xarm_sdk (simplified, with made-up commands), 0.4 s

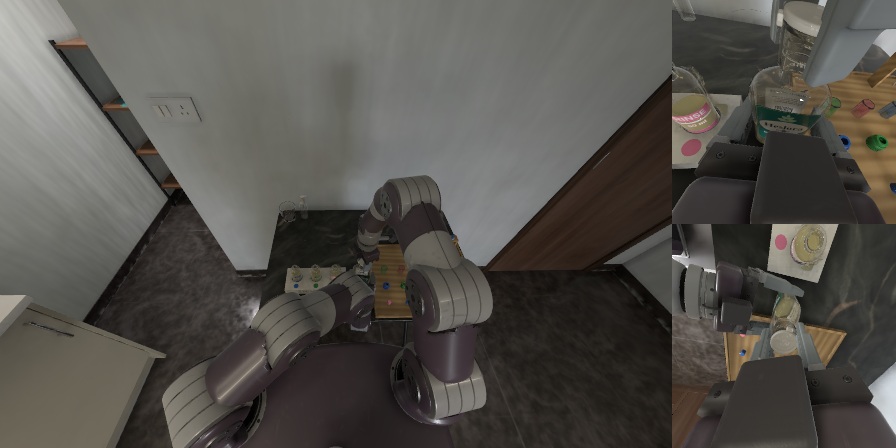R 451 -157 160, 0 0 -100, 95 31 0, 34. L 455 -157 64, 90 -22 -38, -24 -97 0, 79. Base. Head -6 49. Camera 19 -9 892, 66 -6 -75, -10 -100 0
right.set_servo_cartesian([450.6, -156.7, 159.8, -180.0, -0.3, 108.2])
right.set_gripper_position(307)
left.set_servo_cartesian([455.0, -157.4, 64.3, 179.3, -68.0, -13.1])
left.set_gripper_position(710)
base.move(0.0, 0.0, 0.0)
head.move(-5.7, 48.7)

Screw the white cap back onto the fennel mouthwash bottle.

right.set_servo_cartesian([451.0, -156.6, 157.8, -180.0, -0.3, 57.4])
right.set_gripper_position(0)
left.set_servo_cartesian([455.1, -157.2, 62.5, 178.8, -67.8, -12.7])
left.set_gripper_position(627)
